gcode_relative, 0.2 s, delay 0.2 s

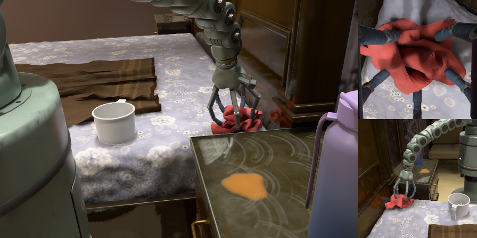R 655 366 55, 27 15 -95, -73 67 -10, 90, tips 0 -51 192, 48 -16 191, 30 41 191, -30 41 191, -49 -16 192. Camera 133 -407 491, 35 83 -43, 91 -41 -4

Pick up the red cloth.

G91 G1 X0.2 Y0.9 Z-6.8 A0.0 B0.0 C0.0 S75.0
M100 (thumb) 0.0 3.6 0.0
M100 (index) -3.1 1.0 0.0
M100 (middle) -1.8 -2.4 0.0
M100 (ring) 1.8 -2.5 0.0
M100 (little) 3.4 1.1 0.0
